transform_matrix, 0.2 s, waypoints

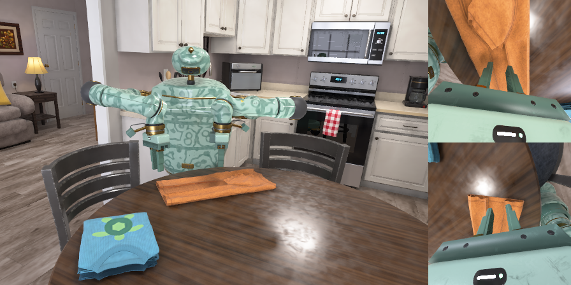R 506 -47 1014, 10 8 -99, -70 -70 -13, 27. L 425 171 1018, -1 0 -100, 100 3 -1, 29. Base. Camera 1446 217 1419, -95 -7 -30, -8 100 4
right matrix: 0.708 -0.699 0.101 0.506 -0.706 -0.704 0.077 -0.047 0.017 -0.126 -0.992 1.014; gripper: 0.027
left matrix: -0.028 1.000 -0.012 0.425 1.000 0.028 0.002 0.171 0.002 -0.012 -1.000 1.018; gripper: 0.029
base: 0.000 0.000 0.000

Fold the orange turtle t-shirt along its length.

right matrix: 0.798 -0.597 0.076 0.497 -0.602 -0.796 0.066 -0.050 0.021 -0.099 -0.995 1.012; gripper: 0.028
left matrix: 0.089 0.996 -0.011 0.454 0.996 -0.089 0.004 0.158 0.003 -0.012 -1.000 1.016
base: 0.000 0.000 -0.001
